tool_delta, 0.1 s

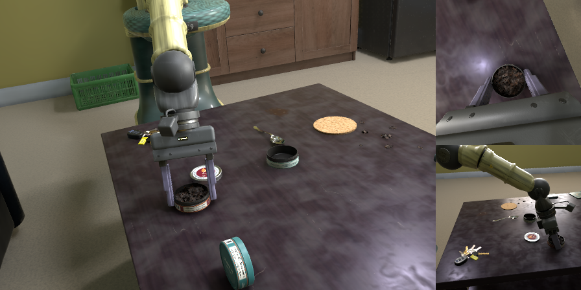R -92 399 623, 4 94 -35, -99 0 -11, 65. Camera 419, -5 44 90, 99 11 0

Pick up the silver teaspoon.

R497497483500500500490
